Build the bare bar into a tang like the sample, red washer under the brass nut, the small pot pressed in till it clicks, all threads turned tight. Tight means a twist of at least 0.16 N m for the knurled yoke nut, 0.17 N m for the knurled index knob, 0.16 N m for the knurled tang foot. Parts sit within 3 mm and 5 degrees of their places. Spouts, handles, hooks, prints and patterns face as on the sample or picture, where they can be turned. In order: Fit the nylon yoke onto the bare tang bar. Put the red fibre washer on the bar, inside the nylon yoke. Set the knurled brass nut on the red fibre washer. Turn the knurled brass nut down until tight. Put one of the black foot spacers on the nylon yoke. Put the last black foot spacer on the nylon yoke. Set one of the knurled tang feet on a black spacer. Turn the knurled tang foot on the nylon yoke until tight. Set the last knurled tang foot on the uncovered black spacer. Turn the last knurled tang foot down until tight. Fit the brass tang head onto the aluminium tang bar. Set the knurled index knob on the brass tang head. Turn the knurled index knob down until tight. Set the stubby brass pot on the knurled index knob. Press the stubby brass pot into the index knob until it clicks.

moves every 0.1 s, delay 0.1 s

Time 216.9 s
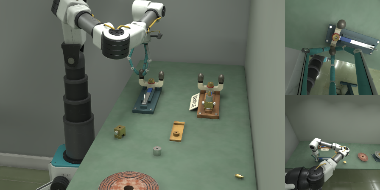C524 R497674715500600500443500418019t500484698i513509698m486509699e474613631

R498498502500576500500
R499498502500576500500
R499498502500576500500
R499499502500576500500
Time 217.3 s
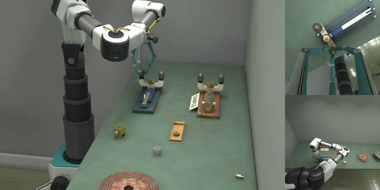C524 R496674715500600500403500477019t500484698i513509699m486509699e473615631

R499499502500576500500e495505498
R499498503500576500500
R499498503500576500500
R499499503500576500500
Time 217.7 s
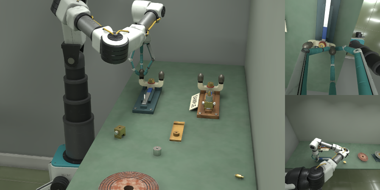C524 R496674715500600501418499557019t500484698i513508698m486508699e473617631

R499499502500576500500t500507498i490496497m509494497
R500499502500576500500t500501500i500501500m500501500e496505500
R500499502500551500500t500499500i501501500m499501500
R500499502500507500500t500499500i501501500m498501500
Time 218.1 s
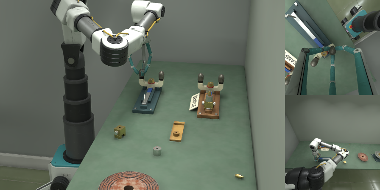C524 R496674715500600501486499599022t500483699i515508699m486509699e472620632

R499499502500465500500t500498500i500502500
R499499501500439500500i500502500m498501500
R499499501500428500500t500499499
R499499501500425500500t500500499
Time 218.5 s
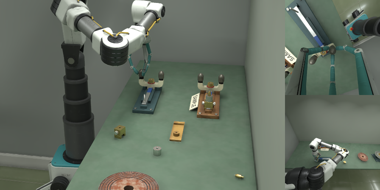C524 R496674715500600501456499590026t500480699i516510699m483510699e473619632

R499499501500424500500e498490495
R499499501500424499500
R500498501500424499500
R499499501500424499500
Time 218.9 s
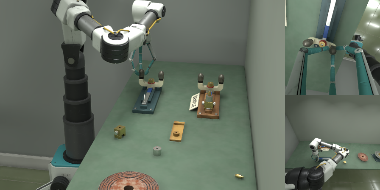C524 R496674715499600501404499529027t500480698i516511699m483511699e473617631

R499498501500424500500t500499501i502500500m499500500
R499499501500424500500
R499499501500424500500
R499499502500424499500t500499500m499500500e498491496
